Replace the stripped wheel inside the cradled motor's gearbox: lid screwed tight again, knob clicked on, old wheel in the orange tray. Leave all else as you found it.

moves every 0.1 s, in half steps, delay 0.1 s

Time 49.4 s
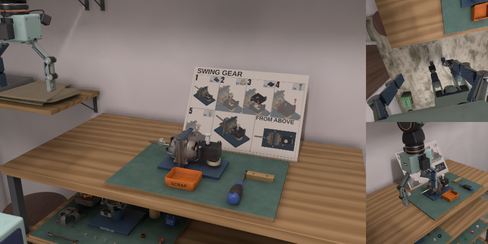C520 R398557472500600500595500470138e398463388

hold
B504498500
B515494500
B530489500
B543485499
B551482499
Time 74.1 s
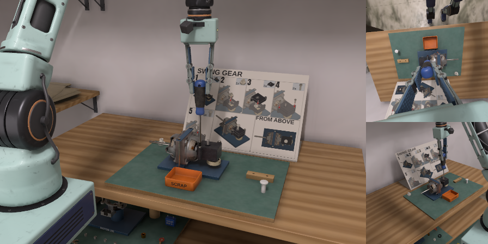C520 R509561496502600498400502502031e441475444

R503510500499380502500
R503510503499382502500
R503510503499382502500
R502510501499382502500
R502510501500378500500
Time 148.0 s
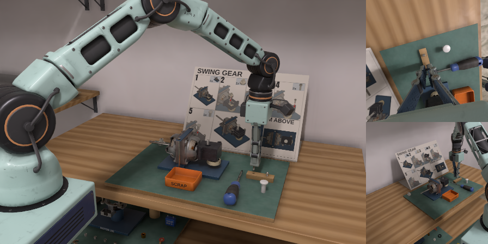C520 R551615489500600500463500407008e482506452

hold
hold
hold
R499502502
R497506503500500497500
R497510503
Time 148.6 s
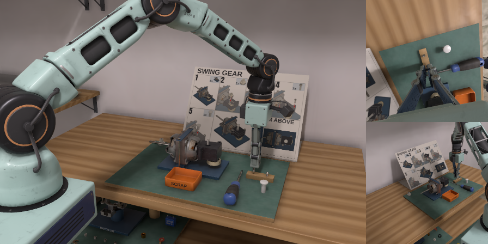C520 R551615489501600500463500407008e481506452

R500510500
R501510498
R500510500
R500510500
R500510500
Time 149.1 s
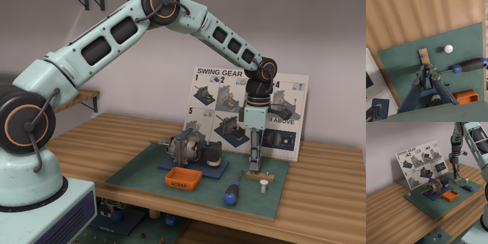C520 R551618489501600500463500407008e482507453

R500510500
R500510500
R500510500
R500510500
hold
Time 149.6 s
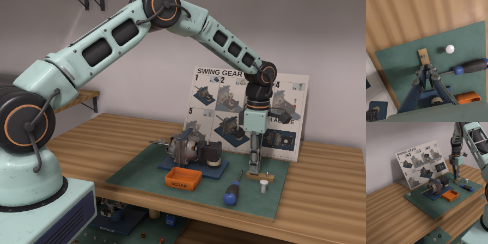C520 R551620489501600500463500407008e482508453

R500508500
hold
R500502500
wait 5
R500502500500500500510
R500502500500500500506
hold
hold
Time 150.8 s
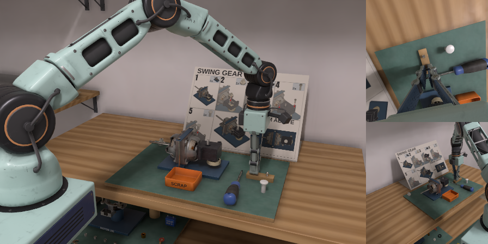C520 R551620489501600500463500407008e482508453

hold
hold
R499490502
R495466503
R481446507
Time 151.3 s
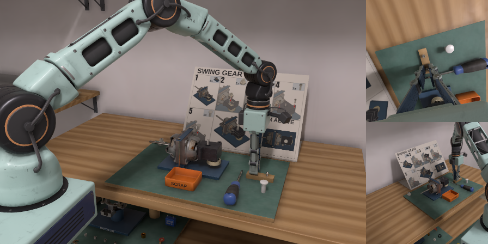C520 R550617489501600500463500407014e481506453

R456438517
R437440527
R424442532499500502500
R419446532
R417452534
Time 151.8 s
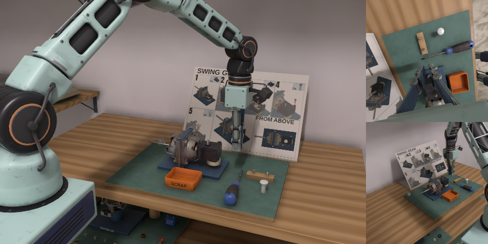C520 R533601496501600500463500407014e467492452

R421464532
R431480527
R449496519
R476502509500500503500
hold
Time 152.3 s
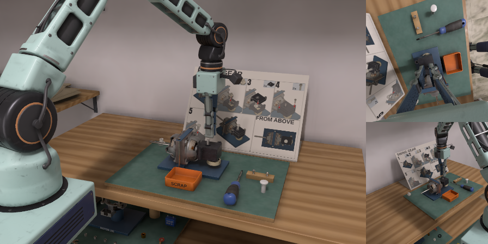C520 R518596502501600499463500407014e457486452

hold
hold
R500500500500500500540
R500500500500500500540
R500500500500500500540
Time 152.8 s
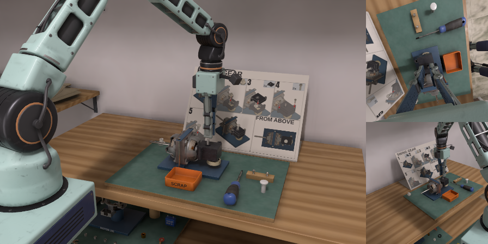C520 R518596502500600500463500407027e458487452

R500500500500500500539
hold
hold
hold
hold
R500506500
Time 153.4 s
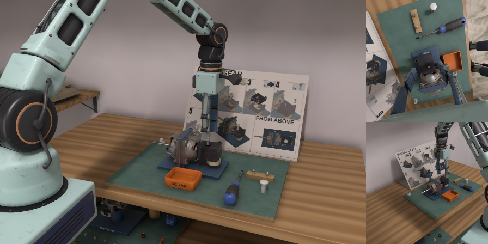C520 R518596502500600500463500407066e458487452

R502524501
R502540501
R500546500
R501538498
R501520498500500500500
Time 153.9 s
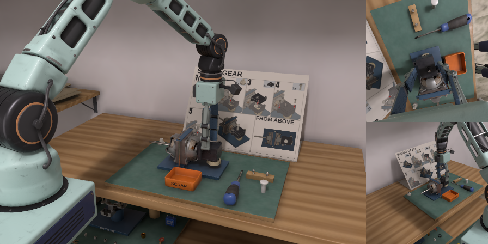C520 R518606502500600499463500407066e460490455

R500506500
hold
hold
R500500500500500500480
hold
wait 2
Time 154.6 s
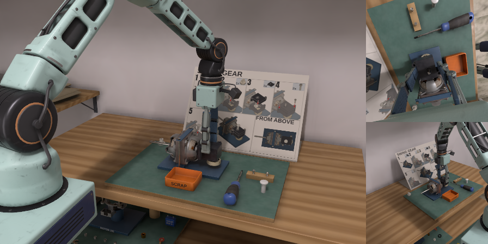C520 R518606502500600499463499407053e460490455

hold
hold
R500492500500500500492
R499468502
R500446497
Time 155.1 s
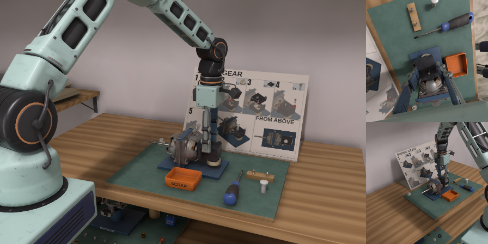C520 R518605502500600499463499407051e459489454

R500438479
R500454455
R499486425
R500520409
R500548412499500502500
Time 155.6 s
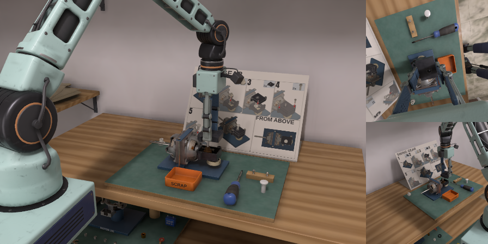C520 R518595490501600500463500407051e456481445

R499566419
R499572428
R499568438
R497560460
R499552480
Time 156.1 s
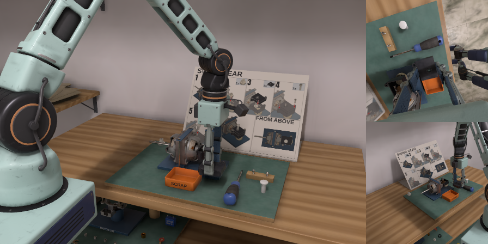C520 R518613471500600499463499407051e462482442

R501540493
R501532498
R500530500
R500524500
R500512500
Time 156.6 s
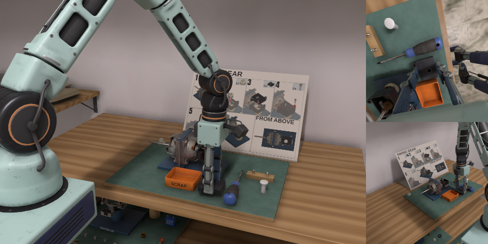C520 R518623469500600499463499407051e466487445

hold
R500502500
hold
R500502500500500500510
hold
hold
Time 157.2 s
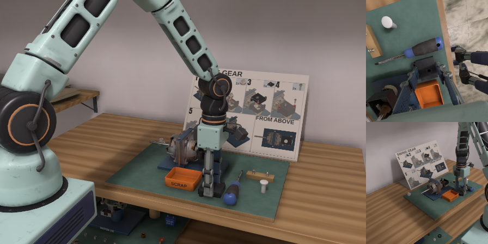C520 R517624469500600500463500407056e467487445

hold
R499492502
R500466503
R501442511
R499424531
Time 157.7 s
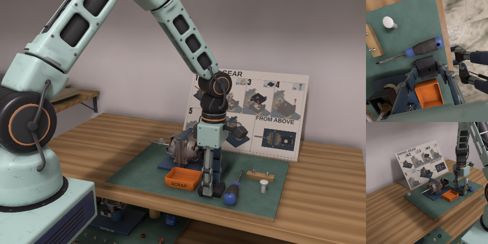C520 R518619470500600500463500407061e463484444

R498420551
R497424567
R497430577
R497448588
R496466592
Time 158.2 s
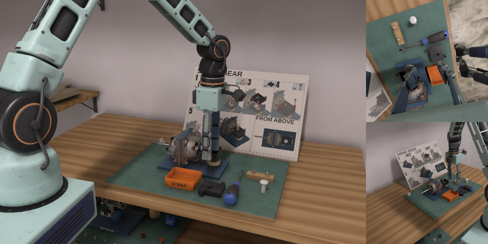C520 R517599486500600499463499407061e456481446

R497484582
R498496560
R499500531
hold
hold
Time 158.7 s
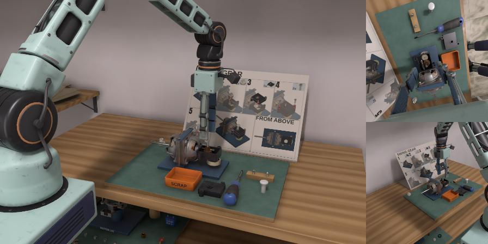C520 R516596502500600499463499407061e456486452

hold
hold
R500524500500500500467
R500546500
R500554500
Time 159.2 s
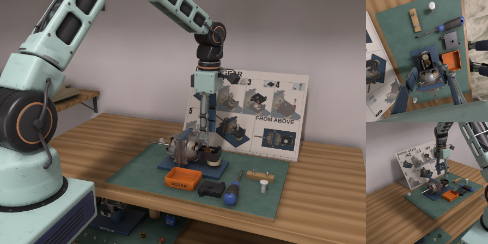C520 R516599502500600499463499407058e458488453

R500544500
R498526499
R498510499
hold
hold
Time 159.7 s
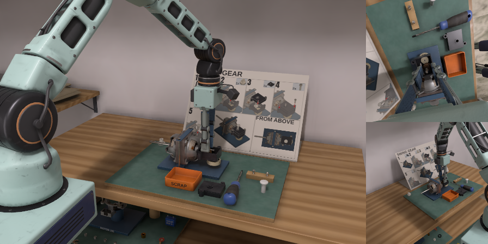C520 R516607502500600499463499407028e459490455

R500500500500500500480
hold
hold
hold
hold
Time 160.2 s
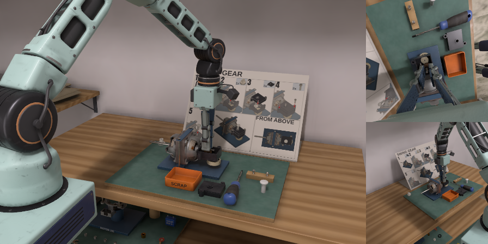C520 R516607502500600499463499407014e459490455

hold
R500486500
R500462500
R498442499
R495436493
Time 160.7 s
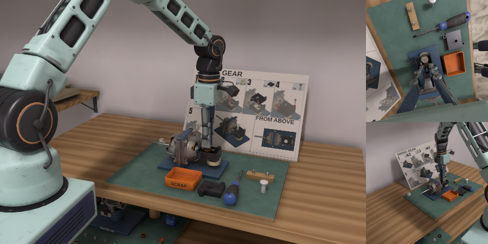C520 R516601502500600499463499407013e457487453

R480448477
R456472451
R442498436
R440520432
R448546441
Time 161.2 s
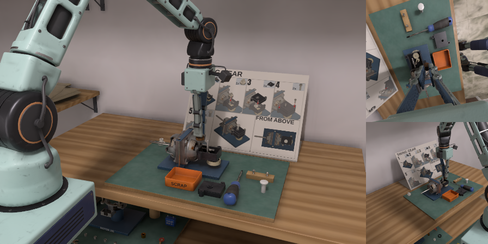C520 R506593491501600500463500407013e448476442

R462570459
R476578473
R485566481
R489540488
R495516496
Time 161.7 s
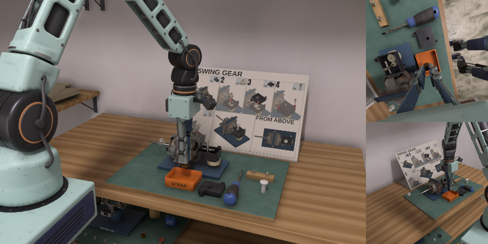C520 R498610481500600499463499407013e450478444

hold
hold
hold
R500518500
R500538500
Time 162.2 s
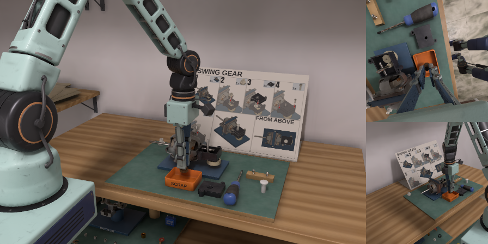C520 R498613481500600499463499407013e451479445

R500544500
R500538500
R500522500e512508505
Re507502498
hold
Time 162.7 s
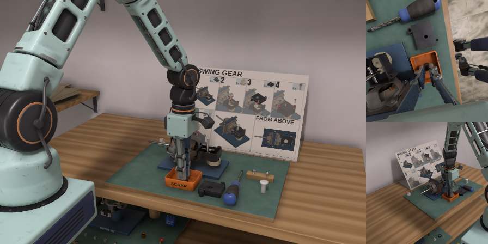C520 R498620481500600499463499407013e454482448

hold
R500500500
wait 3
R500500500500500500515
hold
hold
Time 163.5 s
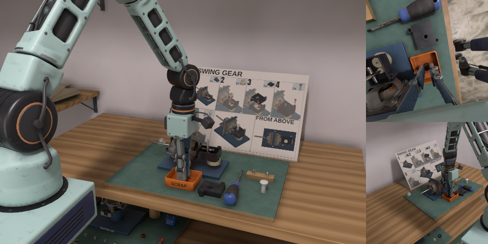C520 R498620481500600499463499407027e454482448

hold
R502490501
R500462503
R498430509
R494408516
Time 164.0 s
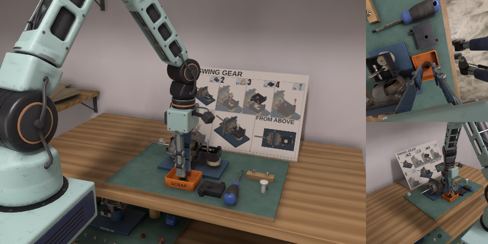C520 R498612482500600499463500407029e451478445

R489404530
R486414549
R481438571
R473472591
R469496606500500500500
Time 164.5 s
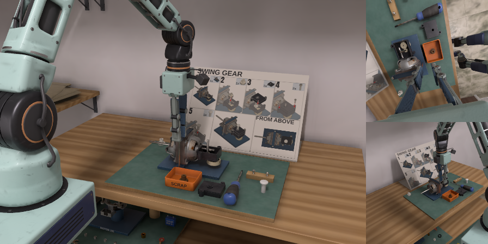C520 R493593497500600499463499407029e443476444

R468508610
R469512608
R470520604
R470532604
R471548597
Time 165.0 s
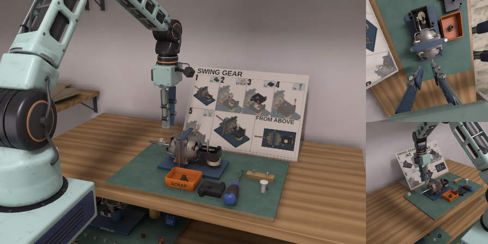C520 R485598526500600498463499407029e442488461

R472558593
R473564591
R477560584
R482550569
R486536549
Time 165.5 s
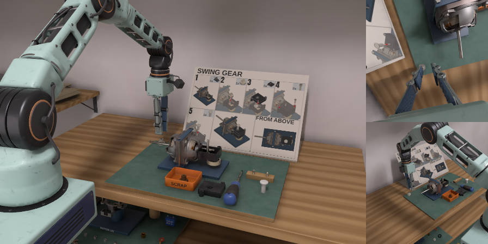C520 R478613549500600498463498407029e443509477

R493518523
hold
hold
R500500500
R502506501
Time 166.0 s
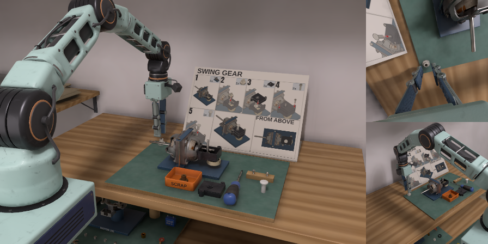C520 R477615552500600499463499407029e443512479

R506516500
R508526499
R506528500
R503522500
R500512500
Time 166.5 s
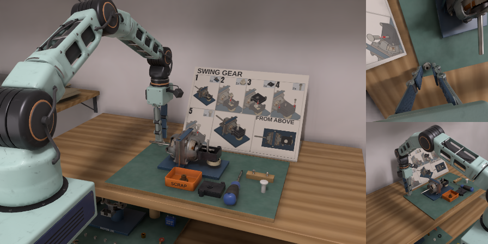C520 R478621552500600499463499407029e444515480

R500504500
hold
hold
R500498500500500500480
hold
R500500500
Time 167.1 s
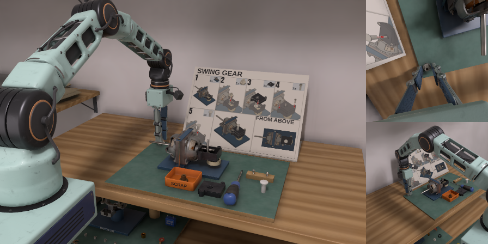C520 R478621552500600499463499407022e444515480

hold
hold
hold
R501490498
R507468492
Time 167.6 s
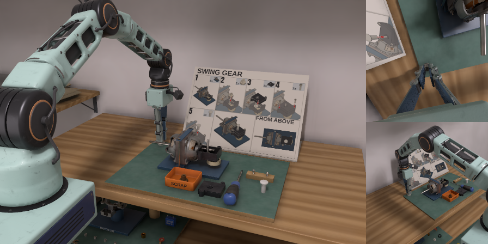C520 R478621552500600499463499407013e444515480

R514444481
R527434463
R539430449
R543430445
R543432442
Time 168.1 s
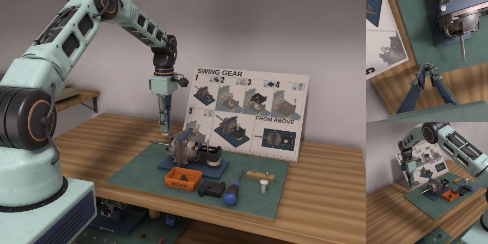C520 R485605543500600500463500407013e445501471

R547438437
R548448436
R553460430
R556474424
R557488423
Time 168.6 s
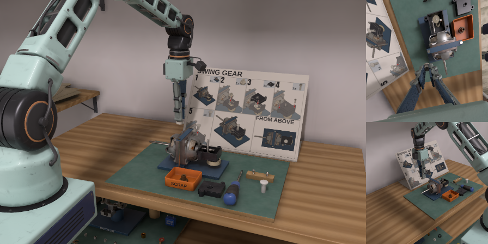C520 R498591525500600500463500407013e449489459

R560500422
R560508422
R556514427
R543518442
R527516463
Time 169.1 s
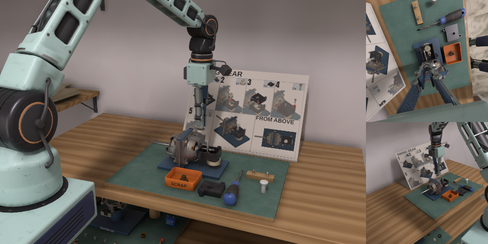C520 R514592505500600500463500407013e456485451

R512510484
hold
hold
hold
hold
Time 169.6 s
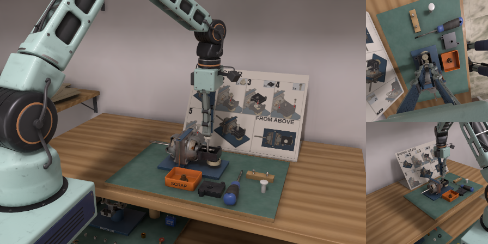C520 R516594502500600499463499407013e456485451

hold
R500504500
R500508500
R500510500
R500510500
R500510500
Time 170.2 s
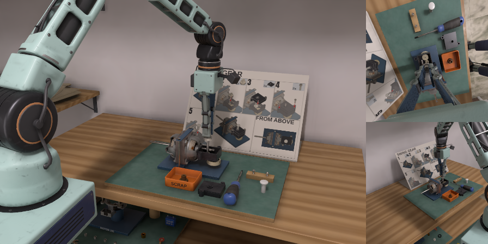C520 R516596502500600499463499407013e457486452

R500510500
R499512502
R500512500
R500510500
R500510500
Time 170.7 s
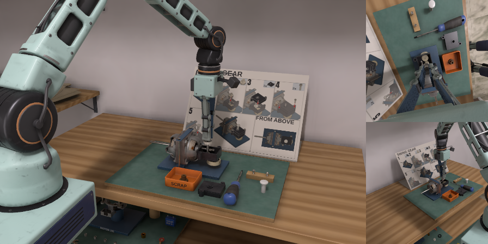C520 R516599502500600499463499407013e457487453

R500510500
R499512502
R499510502
R499510502
R499510502
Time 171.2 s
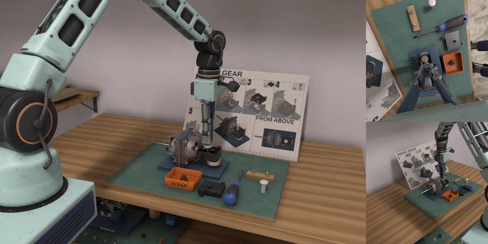C520 R516602502500600499463499407013e458488453

R499512502
R500512500
R500510500
R500510500500500500492
R500512500
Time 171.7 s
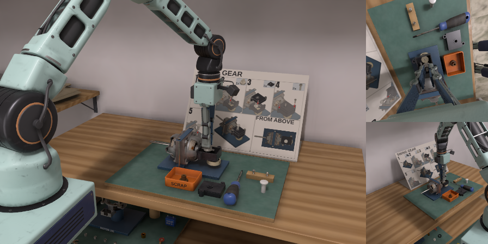C520 R516605502500600499463499407013e459489454

R500512500
R500510500
R500510500
R500510500
R500512500
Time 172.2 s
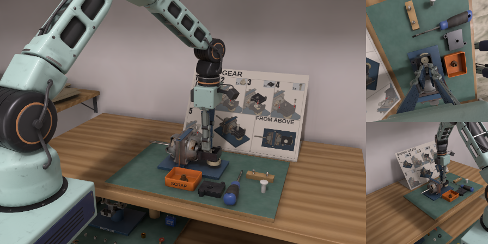C520 R516607502500600500463500407012e459490455

R502502501
hold
hold
hold
hold
hold
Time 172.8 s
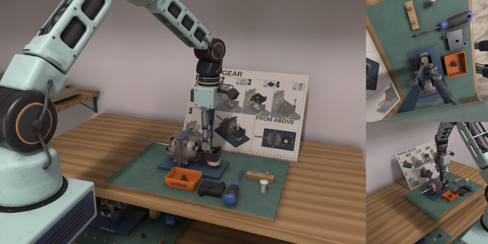C520 R516607502500600499463499407012e459490455

R500502500500500500540
R500502500500500500540
R500500500500500500540
R500498500500500500540
R501498498501500498532
hold
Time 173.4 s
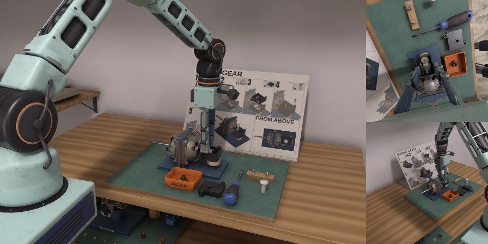C520 R516607502500600499463499407055e459490455

R500500500
hold
R500496500
R500476500
R500456497
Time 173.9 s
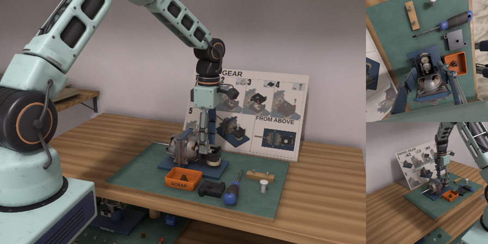C520 R516605502500600500463500407066e458489454

R500446482
R500452463
R503476436
R503506418
R504534416
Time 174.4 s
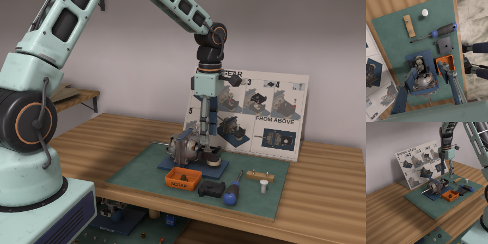C520 R517596489501600500463500407066e456481445

R503554423
R504566432
R502570440
R501560456
R501546466
